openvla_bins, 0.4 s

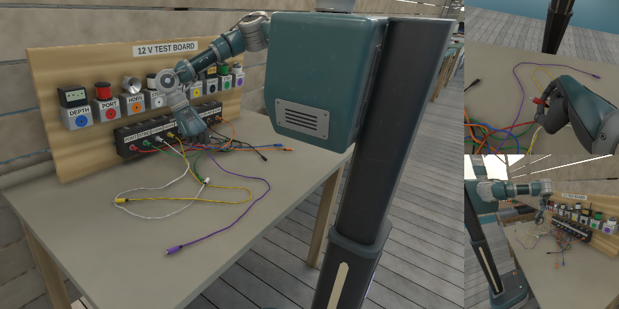R -96 -44 985, 16 61 77, 56 59 -58, 1, tips 19 35 106, 19 56 108, 7 46 61, -10 44 55, -22 42 50. Base. Camera 557, 5 -89 -46

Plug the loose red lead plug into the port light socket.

91 121 104 140 51 100 0 129 134 122 129 124 122 128 127 129 128 128 128 128 128 128 128 128 128
